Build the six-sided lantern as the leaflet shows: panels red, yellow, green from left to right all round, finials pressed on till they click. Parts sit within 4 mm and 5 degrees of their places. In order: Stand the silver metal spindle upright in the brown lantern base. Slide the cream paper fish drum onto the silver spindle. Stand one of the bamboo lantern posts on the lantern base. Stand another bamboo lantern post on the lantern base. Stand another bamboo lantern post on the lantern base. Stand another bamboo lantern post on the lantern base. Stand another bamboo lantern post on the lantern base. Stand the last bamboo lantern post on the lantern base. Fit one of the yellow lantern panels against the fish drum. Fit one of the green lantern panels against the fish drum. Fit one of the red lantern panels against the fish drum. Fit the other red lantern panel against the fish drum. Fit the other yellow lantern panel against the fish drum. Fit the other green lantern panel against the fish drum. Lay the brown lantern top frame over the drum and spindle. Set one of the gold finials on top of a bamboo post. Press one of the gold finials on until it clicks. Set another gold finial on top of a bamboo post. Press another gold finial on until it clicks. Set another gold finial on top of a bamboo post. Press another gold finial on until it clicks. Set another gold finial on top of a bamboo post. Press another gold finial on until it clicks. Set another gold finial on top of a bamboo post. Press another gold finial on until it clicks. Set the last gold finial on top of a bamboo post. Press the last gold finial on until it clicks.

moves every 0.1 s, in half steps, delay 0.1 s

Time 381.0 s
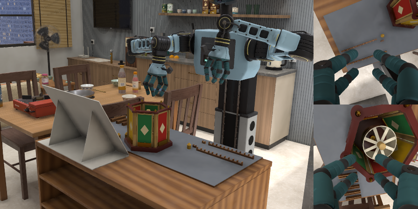C515 R500589637489599493427487433029t518477631i519523631m481523631r481477631e476544711 L560565596484598492456500590024t519520631i519480631m481480631r481520631e640531582

R453508526499452506500e491496545
R454508524499454506500e491496549
R456510525498454508500
R456510525498454508500
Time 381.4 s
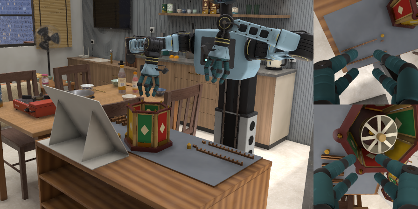C515 R491591641489599489449485415029t518477631i519523631m481523631r481477631e474544720 L560565596484598492456500590024t519520631i519480631m481480631r481520631e640530582

R457510523499452506500
R459508524499452506500
R459508524499452506500
R461508525497452505500
